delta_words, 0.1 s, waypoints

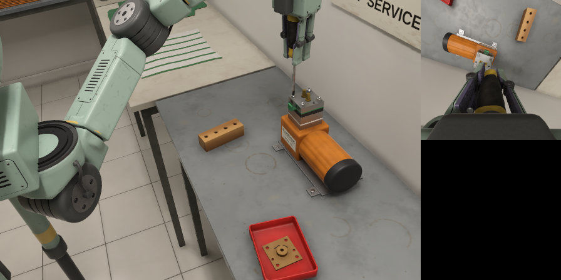R 138 393 734, 1 100 1, -63 0 77, 24. Base. Camera 665, -7 64 76, 99 11 0

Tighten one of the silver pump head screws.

R down 4 cw 1 close 24 B500500500
